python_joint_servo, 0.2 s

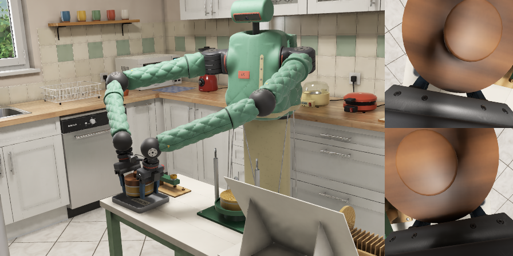R joints 81 53 -105 89 90 -58 -33, 831 -374 54, 8 18 -98, 93 -38 0, 64. L joints 78 -4 -102 52 97 -68 -57, 878 -260 58, -8 -17 -98, -93 38 1, 63. Torso joints 741. Base. Camera 2415 627 762, -89 -39 -24, -39 92 -5
right.servo_j([1.409, 0.934, -1.832, 1.555, 1.572, -1.005, -0.576])
right.gripper.move(0.064)
left.servo_j([1.367, -0.076, -1.783, 0.902, 1.690, -1.184, -1.003])
left.gripper.move(0.063)
torso.move(0.741)
base.move(0.000, 0.000, 0.000)

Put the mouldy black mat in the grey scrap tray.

right.servo_j([1.398, 0.911, -1.829, 1.530, 1.577, -1.008, -0.587])
right.gripper.move(0.061)
left.servo_j([1.350, -0.103, -1.787, 0.869, 1.677, -1.177, -1.005])
left.gripper.move(0.060)
